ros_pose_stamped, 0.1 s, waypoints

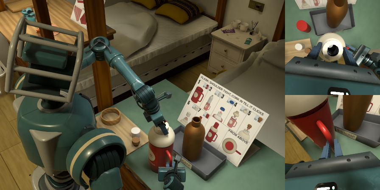R 405 -185 108, 58 64 -50, 75 -67 0, 12. L 432 -93 265, 35 -15 -93, -37 -93 1, 67. Base. Camera -194 -727 1156, 49 60 -63, 77 -63 0
right_pose: {position: {x: 0.4050, y: -0.1850, z: 0.1084}, orientation: {x: -0.791, y: -0.355, z: -0.456, w: 0.203}}
right_gripper: {position: 0.0124}
left_pose: {position: {x: 0.4325, y: -0.0929, z: 0.2646}, orientation: {x: 0.964, y: -0.184, z: 0.188, w: 0.042}}
left_gripper: {position: 0.0670}
base: {forward: 0.0000, left: 0.0000, turn_left: 0.000}

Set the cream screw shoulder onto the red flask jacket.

right_pose: {position: {x: 0.4044, y: -0.1844, z: 0.1087}, orientation: {x: -0.793, y: -0.352, z: -0.456, w: 0.201}}
right_gripper: {position: 0.0000}
left_pose: {position: {x: 0.4319, y: -0.0926, z: 0.2649}, orientation: {x: 0.963, y: -0.184, z: 0.189, w: 0.044}}
left_gripper: {position: 0.0720}
base: {forward: -0.0002, left: 0.0006, turn_left: 0.000}
